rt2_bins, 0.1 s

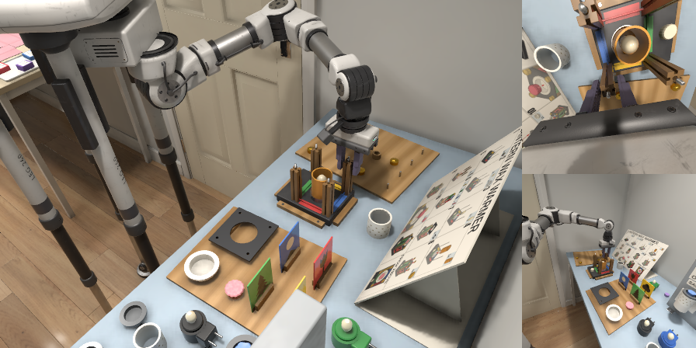R 709 -113 107, 0 -1 -100, -86 51 0, 30. Base. Camera 647 -860 754, -15 73 -66, 99 13 -8

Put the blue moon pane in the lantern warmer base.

0 128 128 131 128 128 128 185 128 128 128
